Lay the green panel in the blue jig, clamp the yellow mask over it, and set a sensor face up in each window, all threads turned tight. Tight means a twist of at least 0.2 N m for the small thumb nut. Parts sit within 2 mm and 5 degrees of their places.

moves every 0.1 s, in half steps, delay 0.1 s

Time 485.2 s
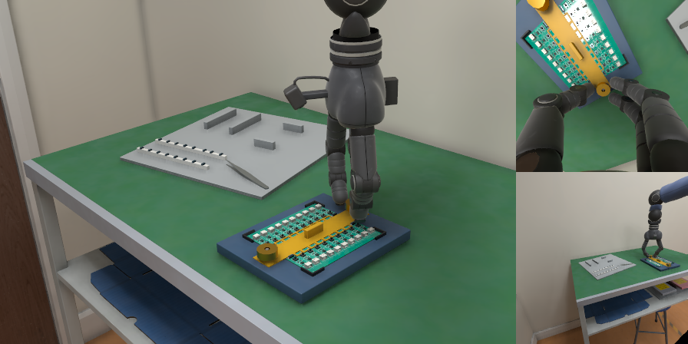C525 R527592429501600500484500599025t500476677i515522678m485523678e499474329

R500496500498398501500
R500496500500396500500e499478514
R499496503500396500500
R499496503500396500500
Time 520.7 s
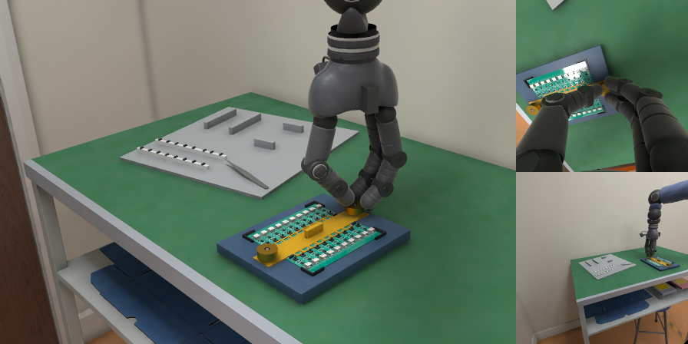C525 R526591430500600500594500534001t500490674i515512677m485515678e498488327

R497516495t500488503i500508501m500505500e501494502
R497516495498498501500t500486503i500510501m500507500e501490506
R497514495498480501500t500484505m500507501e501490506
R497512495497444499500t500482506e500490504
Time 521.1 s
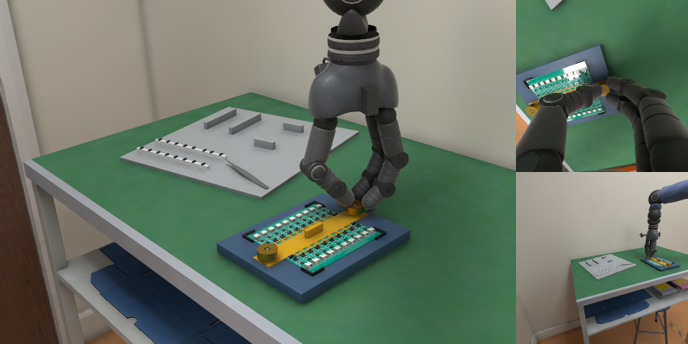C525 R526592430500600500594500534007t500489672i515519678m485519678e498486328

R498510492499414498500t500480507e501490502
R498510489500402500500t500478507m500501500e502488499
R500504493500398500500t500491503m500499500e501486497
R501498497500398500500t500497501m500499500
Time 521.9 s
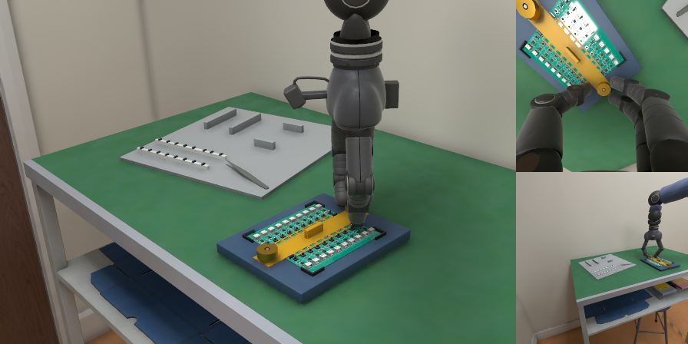C525 R527593429500600499487501599029t500471678i515523678m485522678e499476329

R501496502502398499500t500504500
R501494502500398500500t500503499e501478506
R499492503500398500500
R498494501499398498500
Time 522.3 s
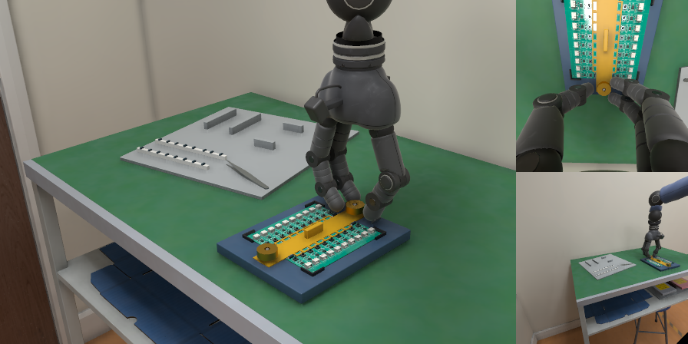C525 R528593429501600501430500571026t500475678i515524678m485522678e499472330

R498496501499400498500i500495499e499476514
R500498500500428500500i500492499
R499494503500466500500i500498500
hold
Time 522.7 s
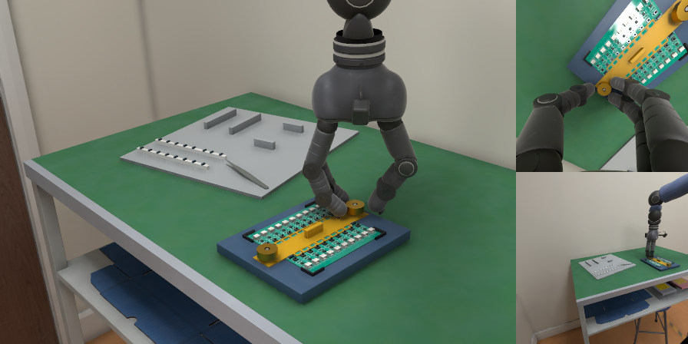C525 R528593430501600501401501513024t500476677i515523678m485522678e499467331

hold
R496498500500500500500t500502500i500498500m500498500
Rt500505500i500495500m500495500
Rt500505500i500494500m500495500
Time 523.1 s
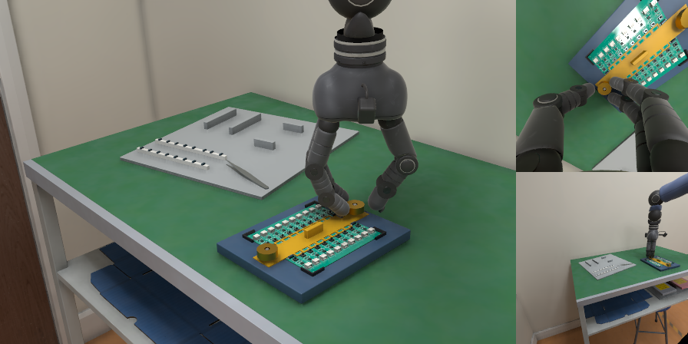C525 R528593430501600501400501510022t500477677i515521678m485521678e499466332

Rt500505500i500494500m500494500
Rt500505500i500500499m500494500
Rt500505500m500499500
Rt500505498i500493498m500496498
Rt500511494i500487496m500490495
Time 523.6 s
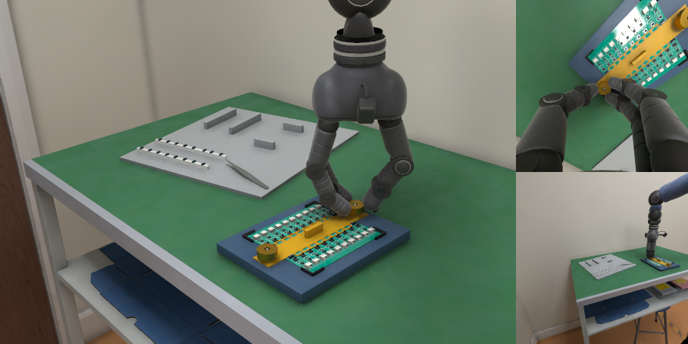C525 R528592430501600501400501510013t500483677i515519678m485517679e499466331

Rt500513494i500485496m500487495
hold
Rm500489496
Rt500514494i500486495m500489496
Rt500516493i500485494m500487495
Rt500519491i500483493m500485494
R498500501500502500500
R498504501500508500500t500518492m500486494
R498506501500510500500
R498506501500512500500
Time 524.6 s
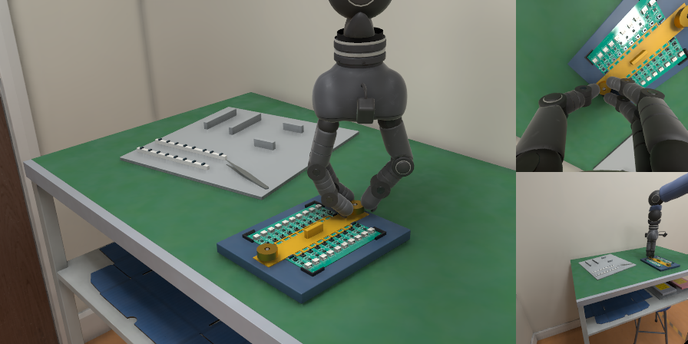C525 R528593430500600501401500512008t500485675i515517678m485515678e499467332

R498508501500512500500
R498508501500512500500
R497506499499512498500
R497508499499512498500
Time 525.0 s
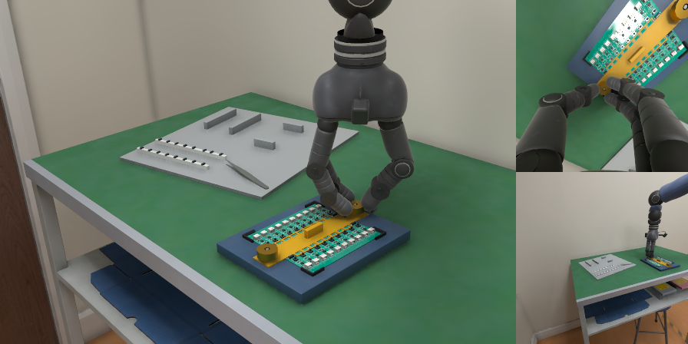C525 R528593430500600501402500520009t500485675i515516678m485515678e499468331

R498508501500512500500
R498506501500510500500
R498506501500508500500
R498508501500508500500m500484494
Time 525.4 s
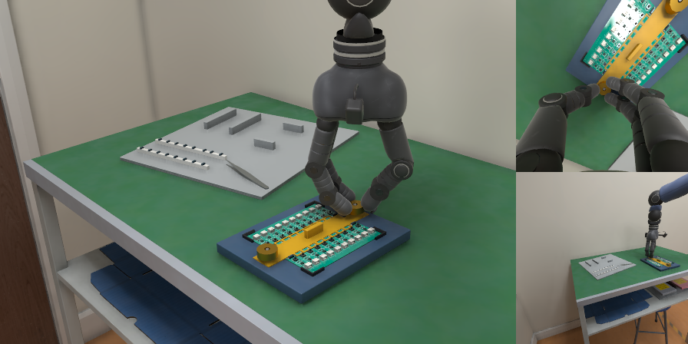C525 R528593430501600500404501527009t500485675i515516678m485516678e499468331

R498506501500508500500
R498506501500508500500
R498506501500510500500
R498506501500512500500
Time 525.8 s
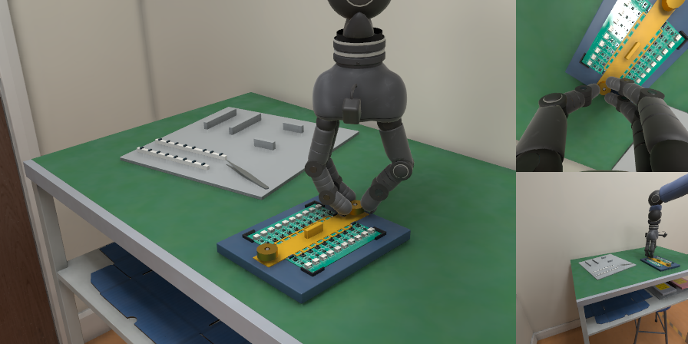C525 R528593430501600500405501532008t500485675i515516678m485516678e499469331

R498508501500512500500i500485494m500483493
R498506501500512500500
R498506501500512500500
R498506501500512500500
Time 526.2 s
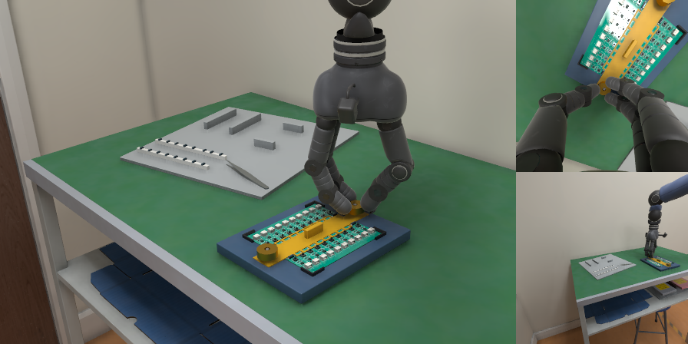C525 R527592429501600500407500537008t500485675i515515678m485516678e499469331

R498506501502514499500t500512495i500489496m500485494
R498508501502518499500t500508497i500492497m500488495
R498506501500520500500t500504499i500495499m500491497
R498506501500520500500t500501500i500498499m500493497
